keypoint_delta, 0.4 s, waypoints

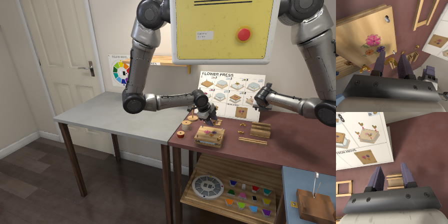R 515 498 1066, 30 67 68, 91 0 -40, 43. L 216 532 987, 44 87 21, 61 -46 65, 33. Base. Camera 633, -2 43 90, 100 5 0

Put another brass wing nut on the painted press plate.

R500500500501500499501500499 L464508554475525465511493454 B500500500
